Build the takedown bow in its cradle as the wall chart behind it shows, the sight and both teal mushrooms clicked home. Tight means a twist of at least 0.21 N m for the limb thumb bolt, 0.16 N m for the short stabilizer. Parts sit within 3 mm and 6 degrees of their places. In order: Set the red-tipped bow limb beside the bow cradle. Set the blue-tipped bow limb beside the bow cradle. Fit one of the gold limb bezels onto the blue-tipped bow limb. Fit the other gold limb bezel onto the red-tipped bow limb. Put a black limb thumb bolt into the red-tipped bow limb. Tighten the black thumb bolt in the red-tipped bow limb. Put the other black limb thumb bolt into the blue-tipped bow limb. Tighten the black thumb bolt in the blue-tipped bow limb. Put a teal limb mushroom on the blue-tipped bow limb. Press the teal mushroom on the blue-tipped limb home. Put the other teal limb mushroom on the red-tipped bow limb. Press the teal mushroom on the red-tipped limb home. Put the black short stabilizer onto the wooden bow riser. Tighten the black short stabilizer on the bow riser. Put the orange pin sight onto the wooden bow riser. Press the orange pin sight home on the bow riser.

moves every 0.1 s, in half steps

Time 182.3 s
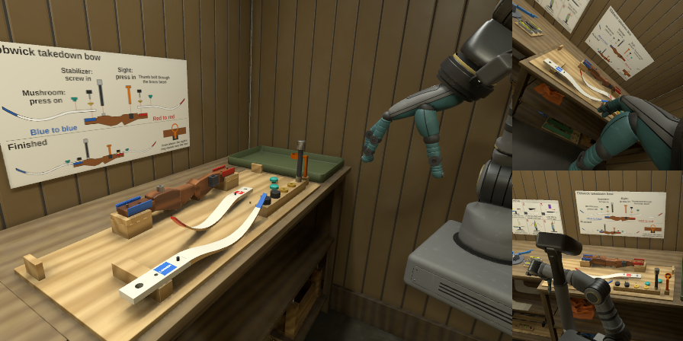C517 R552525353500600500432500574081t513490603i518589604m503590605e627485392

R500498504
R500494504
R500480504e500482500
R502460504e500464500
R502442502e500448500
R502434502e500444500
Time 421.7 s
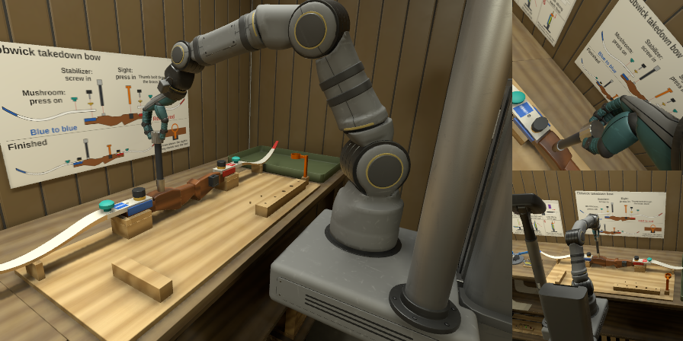C517 R435533439501600498415502553022t513521604i521555605m504556605e525476388

R498500502504644500500
R500498502504644500500
R500498502504644498500
R500498502502642498500t503521494i499489497m500491497
R500498500502624498500t501507498i500496499m500497499
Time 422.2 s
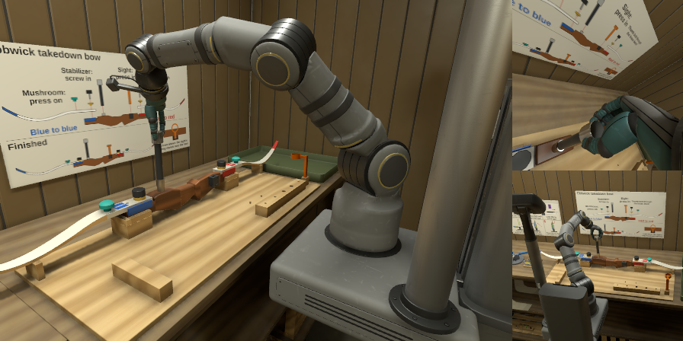C517 R435533439500600499499501600022t513521604i520555605m504556605e508490378

R500500500502596498500t500499500i500501500m500501500
R502500498500540498500t500499500i499501500m500501500
R502500500500482498500t501499500i499502500m500501500
R502500500500426500500t501498500i500503500m500502500
R504500500500388500500t500496500i500505500m500504500
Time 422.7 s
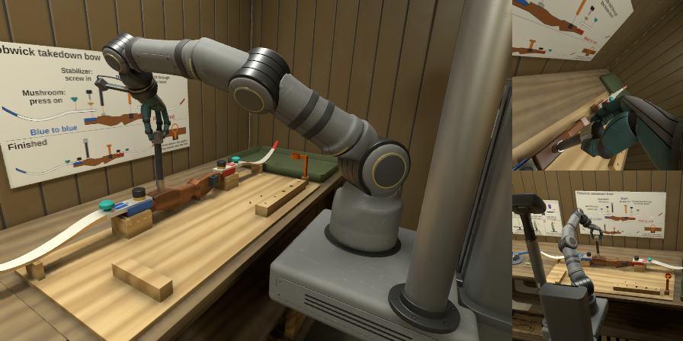C517 R434533439500600500523500597028t513518604i520558606m504559606e502496381

R504500500500368500500t500498500m501504499
R504502500500358500500i500502500m501502499
R502504498500356500500t500501500
R502502500500356500500
R502498500502358502500
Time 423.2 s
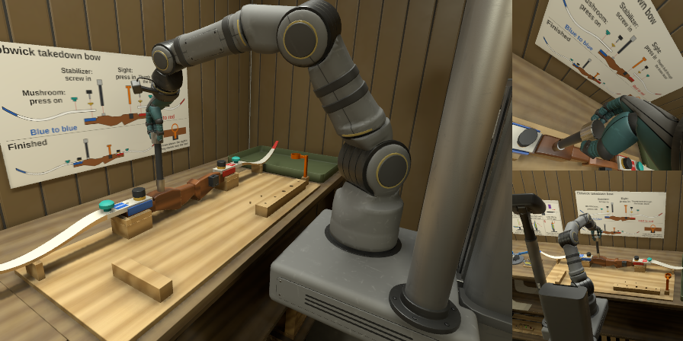C517 R435534438501600499434502575033t513517604i520562606m505562605e522478384

R500494504502358504500
R500494504500358504500
R498494504498358504500e476526581
R498496504498356502500
R498496502498358504500t500503500i500496500m500498500
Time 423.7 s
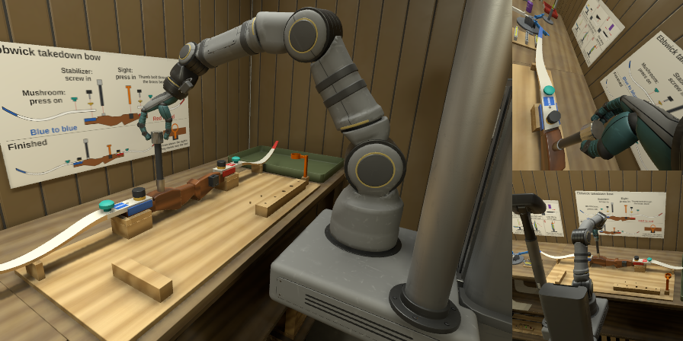C517 R435533438501600501401501487032t513517605i520562606m505562605e524478400

R500498504498374502500t500505500i500494500m500496500
R502500504496400502500t500502500i500494500m500496500
R504500504496436500500t499500500i500494500m500496501
Ri500499500m500496501
Rm500495500
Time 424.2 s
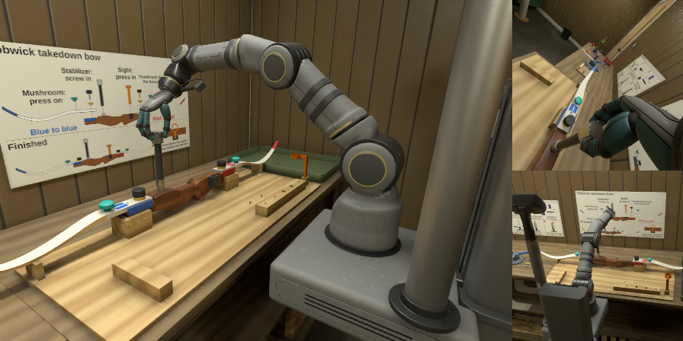C517 R435533439500600500429500429027t513517605i520556606m505557606e514491413

Rt500502499i500497499m500499499
Rt501512498i499491498m500495498
Rt502522494i498487496m500490496
R502500502500506500500t503528491i498484495m500486494
R502500502500518500500
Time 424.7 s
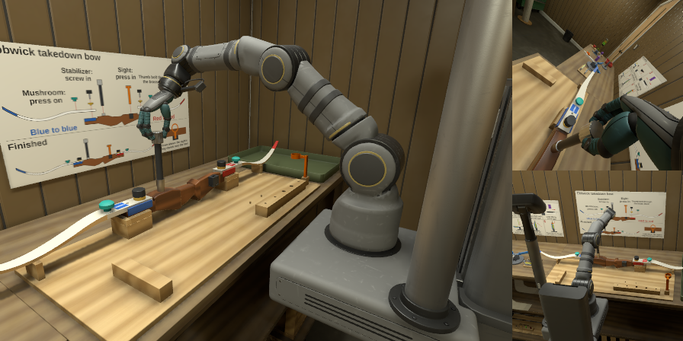C517 R435533439500600500429500430022t513520604i521555606m506556605e514491413

R500500502500534500500i497484495m499486494
R502500502500552500500
R502500502500562500500
R502500502500570500500
R500500502500570500500
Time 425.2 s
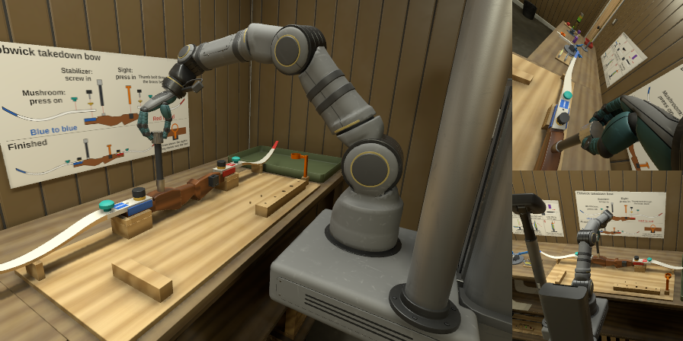C517 R435533439500600500408500460022t513520604i520554606m505556605e520483406

R500500502500572500500
R500500502500572500500
R502500502500572500500
R502500502500572500500
R502500502500570500500
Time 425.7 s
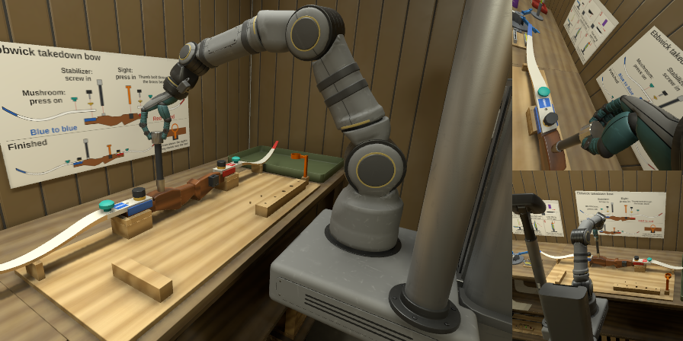C517 R435533439500600500400500510022t513520604i520554606m505555605e526477398

R500500502500570500500
R500500502500572500500
R500500502500572500500
R500500502500572500500e485506451
R502500502500572500500
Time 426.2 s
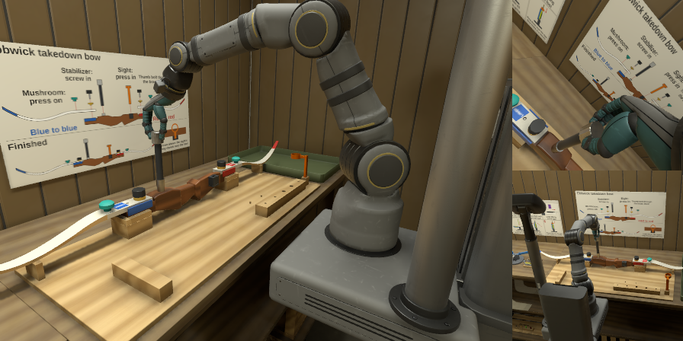C517 R435533439500600500417500555022t513520604i520554606m505555605e526475389

R500500502500572500500
R500500502500572500500
R500500502500572500500
R500500500500572500500
R502500500500572500500
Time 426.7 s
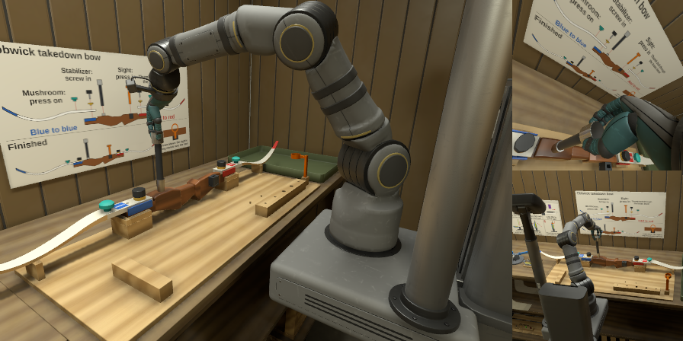C517 R435533439500600499453501588022t511520604i520554606m505556605e519480380

R502500500500574500500
R502500502500574500500
R502500502500566500500t508527490
R502500502500550500500
R502500502500536500500t512527491
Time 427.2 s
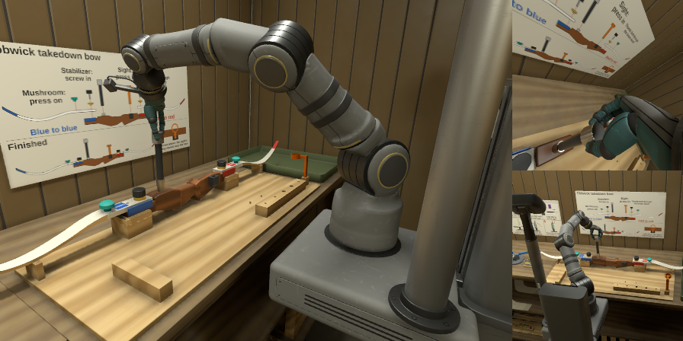C517 R435533439500600500496500600021t505520604i520552606m505556605e509489377

R502500502500528500500t514527491
R502500500500526500500
R502500502500494500500t516528490
hold
hold
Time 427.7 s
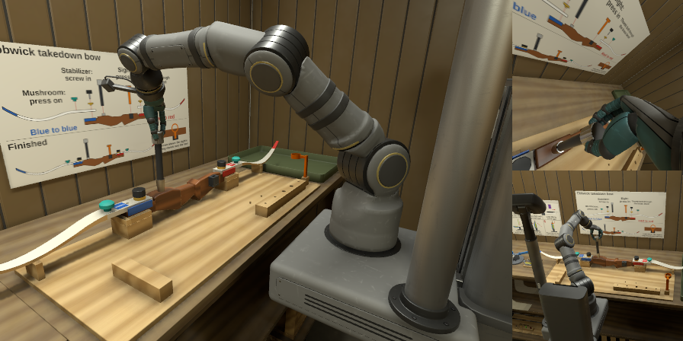C517 R435533439499600500499500600022t507520604i520553606m505556605e508490377

Rt516528490
hold
R502498500500498500500
R502498500500490500500
R502500500500480500500t510518495i498491497m499491497
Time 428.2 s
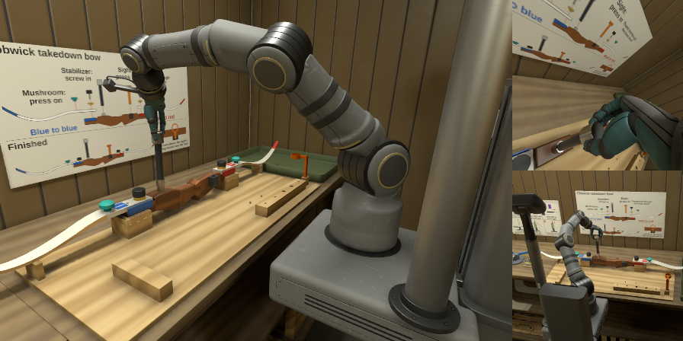C517 R435533439499600500495500600022t510520604i520553606m505556605e509489377

R502500500500474500500t501503500i500498500m500498500
R502494500500474500500t499499500i500501500m500501500
R502484502t498499500i500501500m501501500
R500474502t499499499i499502499m500502499
R500464502t499498499i499502499m500502499
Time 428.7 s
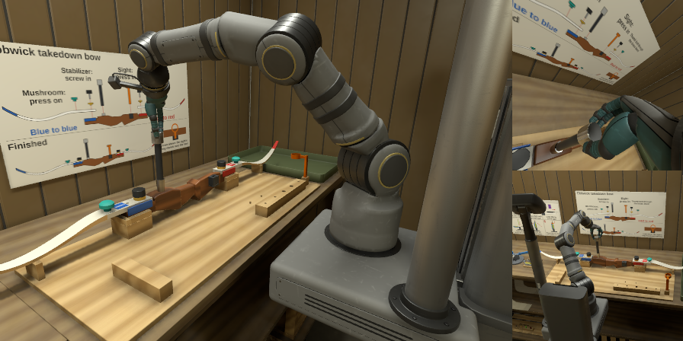C517 R435531439499600500482500598028t509518604i520557606m505559605e512486377

R500464502t501494499i499509499m500507499
R502470502t502494500i500511499m500508500
R502480502t503497501i500508500m500505501
Ri500502500m500501500
hold
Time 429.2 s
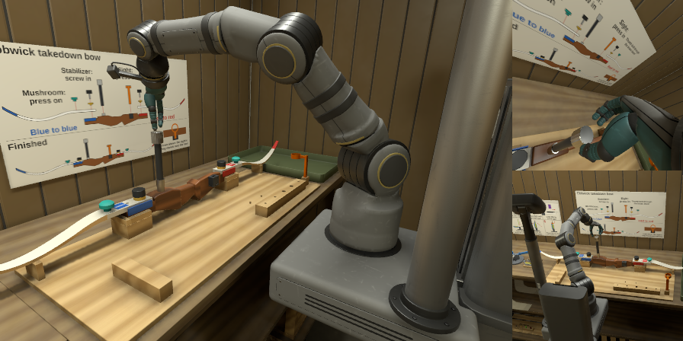C517 R435526439499600500482500598041t512513605i520566605m505565605e513485378

Rt501501500
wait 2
R508510508500498500500t501496500i500504500m500505500
R517522515500496500500t501490500i500510500m500510500
R540532532500490500500t500485500i500515500m500515500
R562536547498486500500t500485500i500514500m500515500
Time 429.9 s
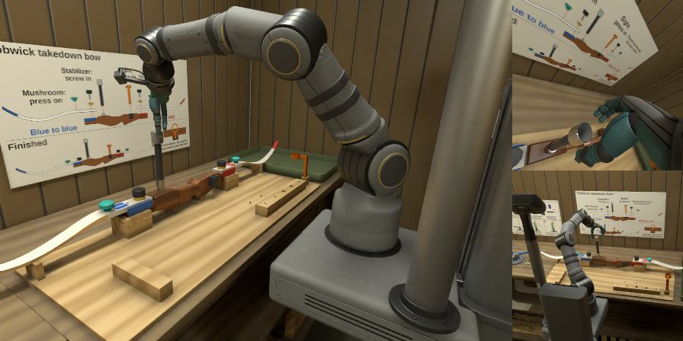C517 R438530442499600500479500598063t513502605i520578605m505577605e514484378

R587534567498480500500i500509500
R602532579500476500500
R614530586500474500500
R617528588500472500500
R619526590500472500500
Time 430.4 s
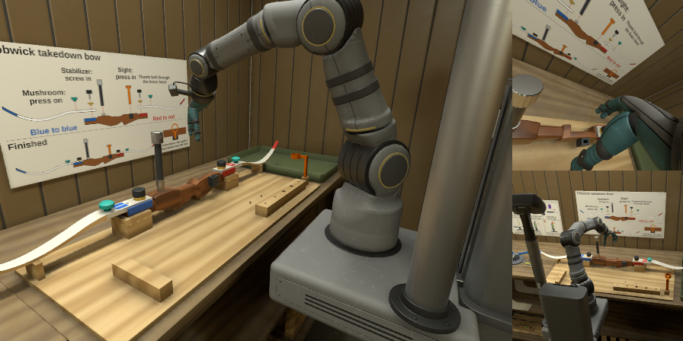C517 R456535455499600500464500593077t513495605i520584605m505584605e529474384

R619524590500472500500
R619522590500472500500
R619522590500472500500
R617522590500472498500
R617522592500472498500
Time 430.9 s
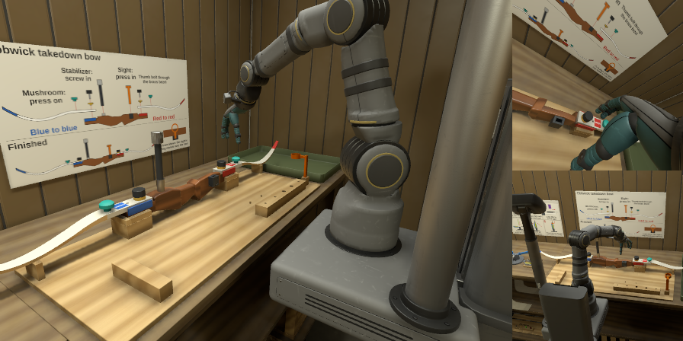C517 R483541475499600499445501584077t513495605i520584605m505584605e542470393

R617522592502472498500
R619522592502472500500
R619522592502472500500
R619522592500470500500
R617522592500470500500
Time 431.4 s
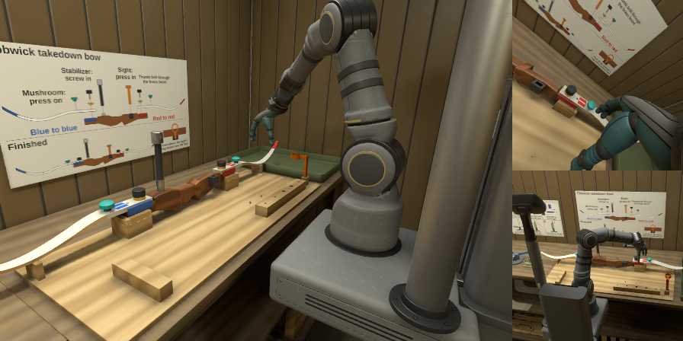C517 R506545493500600499430501571077t513495605i520584605m505584605e541472403

R619524592500470500500
R619524590502472500500e491548600
R619524590502472500500
R610524584502474500500
R600526575502476500500
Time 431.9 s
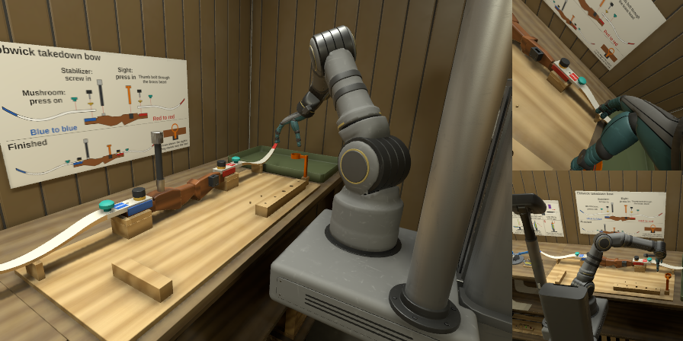C517 R530550511500600499417500556077t513495605i520584605m505584605e540482423

R579526558500482500500
R560524543500486500500
R537518528500492500500
R519512517
R508506508
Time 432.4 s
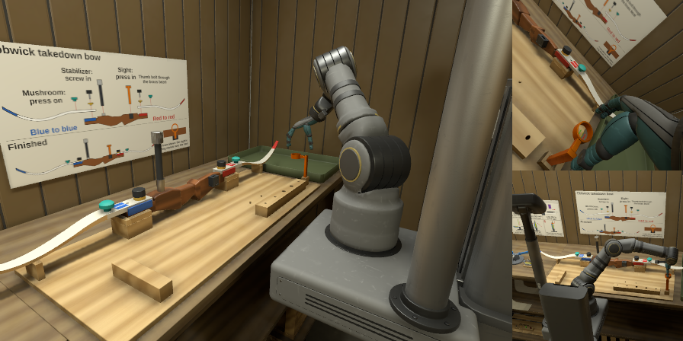C517 R540554518500600499413500549077t513495605i520584605m505584605e545490434

hold
hold
R500500500
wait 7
R498500498
hold
hold
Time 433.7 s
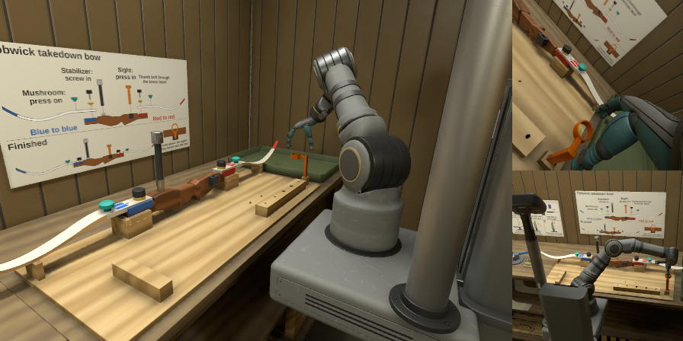C517 R540555518500600500413500550077t513495605i520584605m505584605e545491435

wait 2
R498512500
R498528500
R498542500
R500548500t500502500i500497500m500497500
R500540500t500504500i500495500m500495500
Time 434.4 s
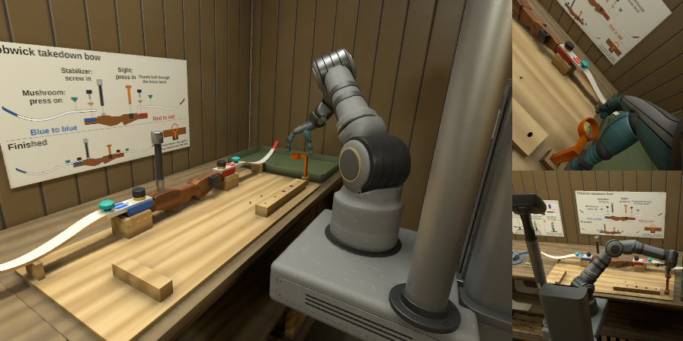C517 R540560518500600499413500550076t513495605i520583605m505584605e545492436

R500528500t500504500m500495500
Rt500504500i500496500m500495500
Rt500503500i500496500m500495500
Rt500504500i500495500m500495500
Ri500496500m500495500
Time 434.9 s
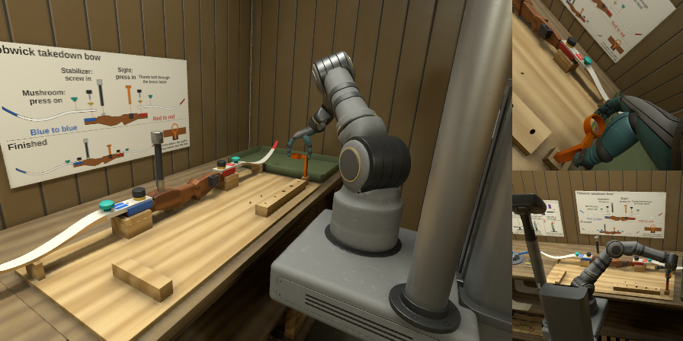C517 R540563518500600499413500550062t513501605i520576605m505576605e545493437

Rt500499500i500495500m500499500
Rt500508500i500497500m500496500
Rt500519500i499493500m500492499
Rt501528498i499490500m500488498
Rt501525498i499489500
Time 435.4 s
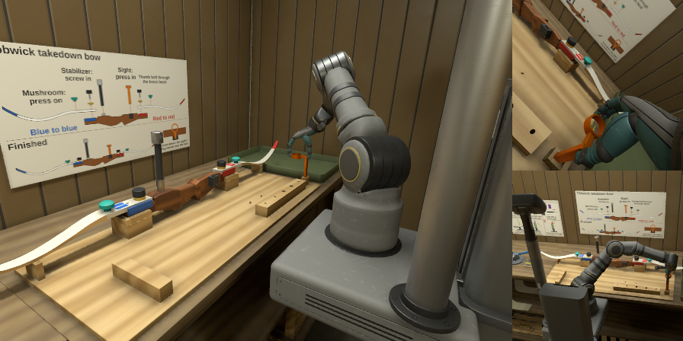C517 R540563518500600499413500550058t513503605i520574605m505574605e545493436

Rt502526497i499487499m500487498
hold
Rm500486498
R498492500
R498480500
R496462498
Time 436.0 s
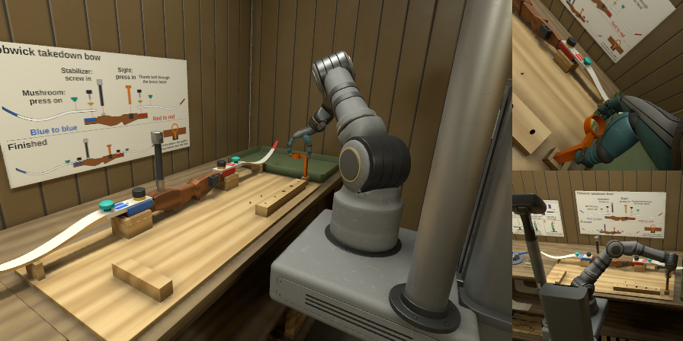C517 R540563518500600499413500550058t513503605i520573605m505574605e545493436

R492446496
R477438489
R457438480
R430446466
R406456455
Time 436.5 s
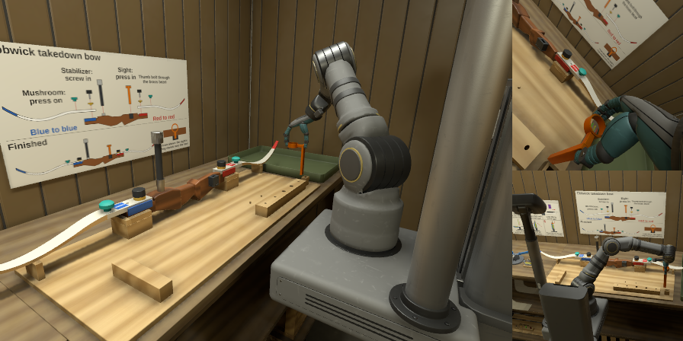C517 R535552516500600500413500550058t513503605i520573605m505574605e543487431

R387464444500500502500e463458434
R377470439e464460432
R373474437
R373476437
R373478437
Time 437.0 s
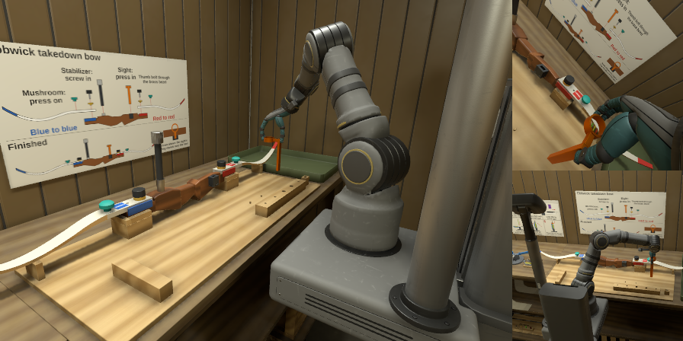C517 R511546504499600500413500550058t513503605i520573605m505574605e536480418

R373478437500502502500
R373478437
R373478437
R371478437
R371480437
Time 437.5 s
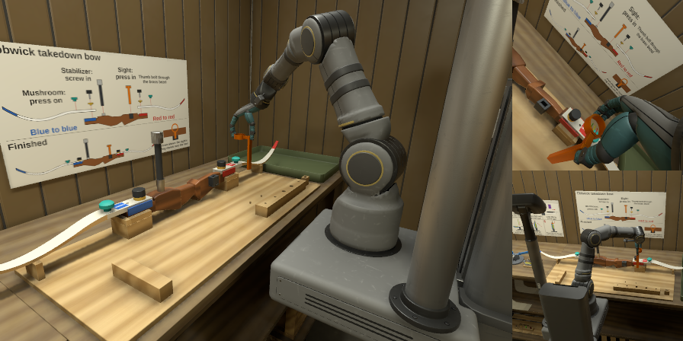C517 R485541492499600500414499551058t513503605i520573605m505574605e533476409

R377482439502500502500t500526498m501487498
R389486444
R408490453
R428496464
R451502477
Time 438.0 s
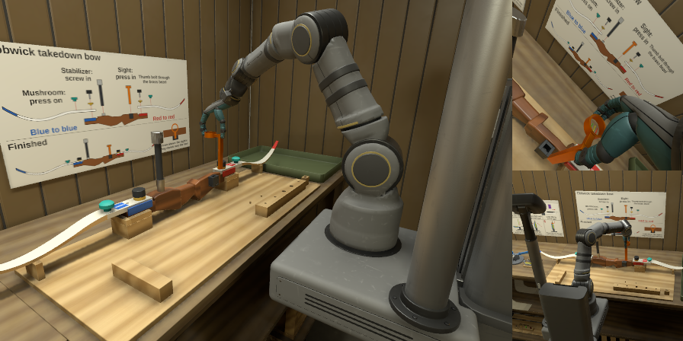C517 R464539481498600501414498551058t513503605i520573605m505574605e528477404

R469506486
hold
R492502498
hold
hold
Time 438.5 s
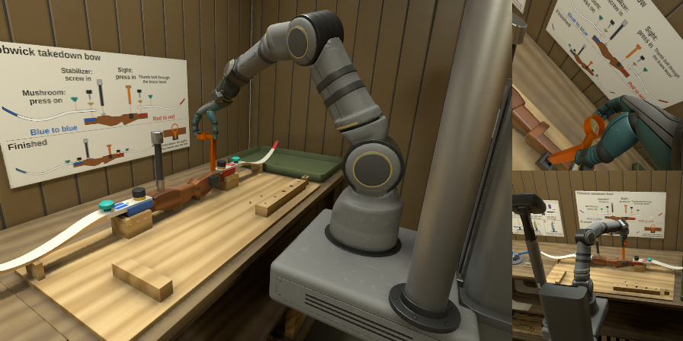C517 R459540479498600501414498551058t513503605i520573605m505574605e526478404

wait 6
Rt502526498
R500502500
R500512502500500498500e490506497
R500522502
R500528502502498496500
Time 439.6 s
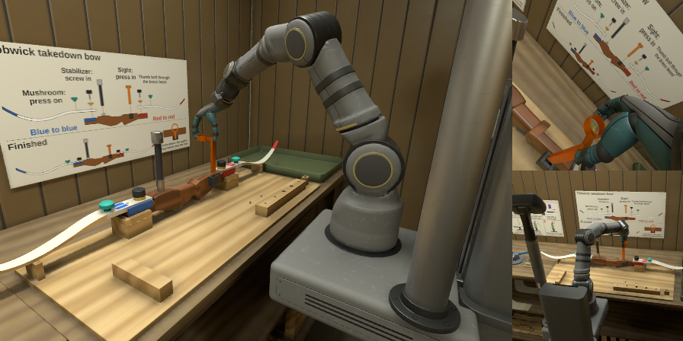C517 R459542479499600501414498551058t513503605i520573605m505574605e525478403

R498526502
R498520502
R500516502
hold
hold
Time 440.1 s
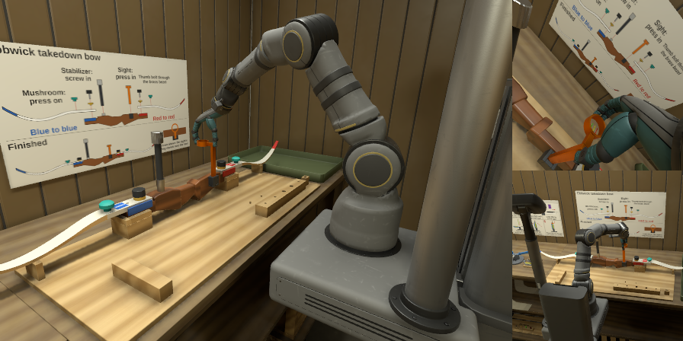C517 R459546479500600502413499550058t513503605i520573605m505574605e524479404

hold
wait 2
R500508500
R500518500
R500524500
R500526502t501520499i498491500m500490499
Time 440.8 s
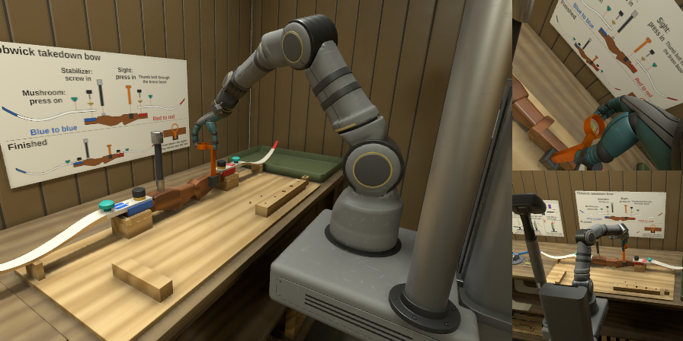C517 R459548479500600502413499550058t513503605i520573605m505574605e524479404

R500520502t500507500i499497500m500497500
R500516500t500499500i500501500m500501500
Rt500499500i500501500m500501500
R500500500t500499500i500502500m500502500
R500488502t500498500i500502500m500502500
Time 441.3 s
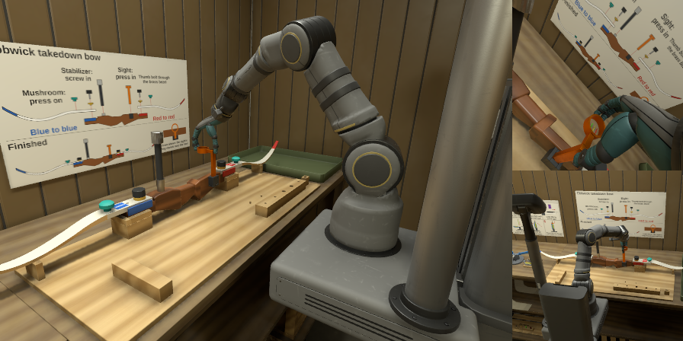C517 R459551479500600502413499550063t513500605i520575605m505576605e523480405

R498478502t500496500i500506500m500506500
R492478508498500500500i500506500
R483484511496500500500t500499500
R483498513
R487510509
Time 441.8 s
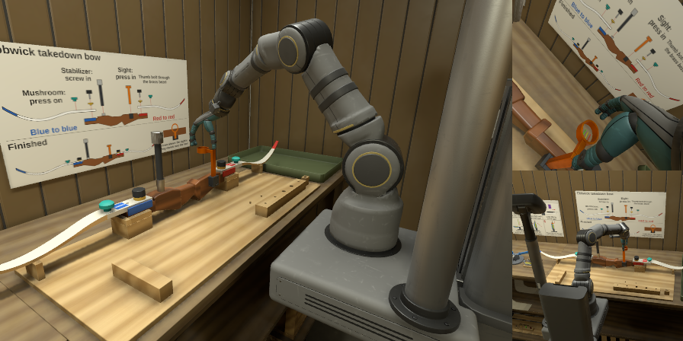C517 R457548481500600500413500550072t513497605i520581605m505581605e522481406

R494520506
R498524502
R500526502
R500528502t500504501
hold
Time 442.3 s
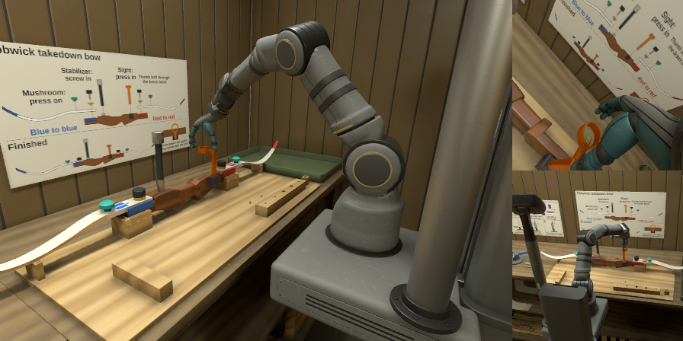C517 R457549481501600500413501550077t511492603i520581605m505581605e521482407

R498522502t501508502
R498508502t502510502
R498490502t502512502
R498464502t502513502
R500438502t502511502
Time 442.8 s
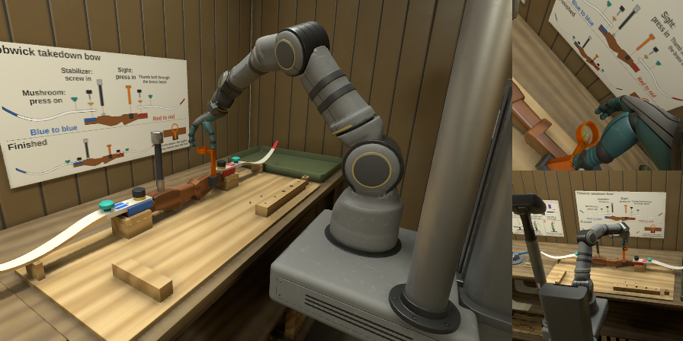C517 R456547481501600499413501550068t513501605i520581605m505581605e521482407

R500414502t501505501
R502406502t500497500
R500416502t499494499
R500434502
R500454500
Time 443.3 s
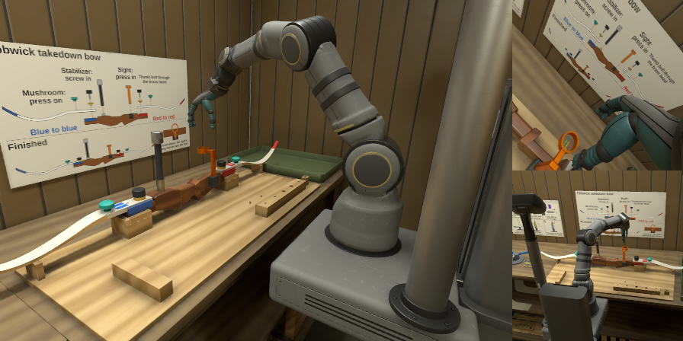C517 R456531481500600500413500550070t513498605i520581605m505581605e523480405

R500472500
R500486500
hold
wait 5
R502500502
hold
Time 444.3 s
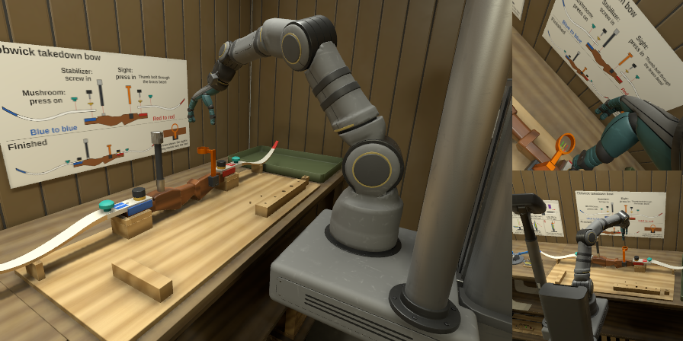C517 R457528481500600500413500550071t513498604i520581605m505581605e524480405

hold
hold
hold
hold
hold
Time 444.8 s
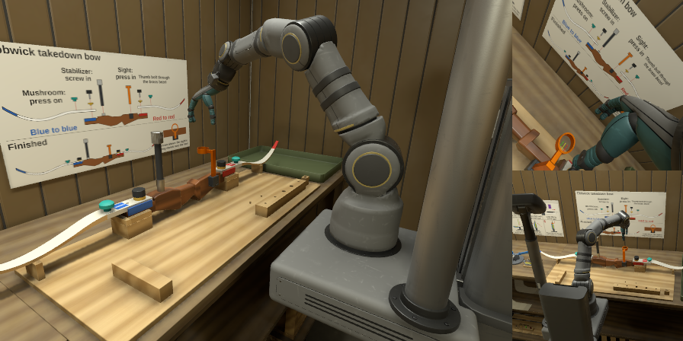C517 R457528481500600500413500550071t513498604i520581605m505581605e524480405

hold
hold
hold
hold
hold
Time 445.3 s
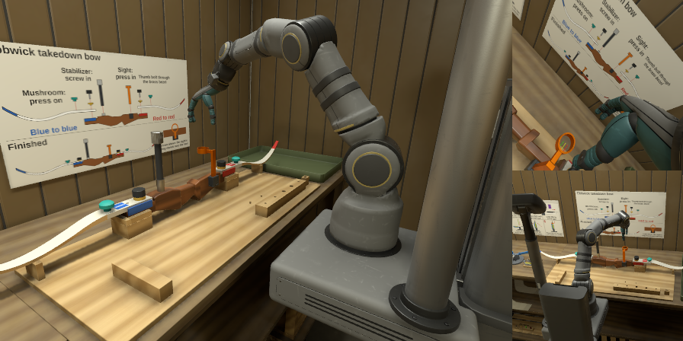C517 R457528481500600500413500550071t513498604i520581605m505581605e524480405

done
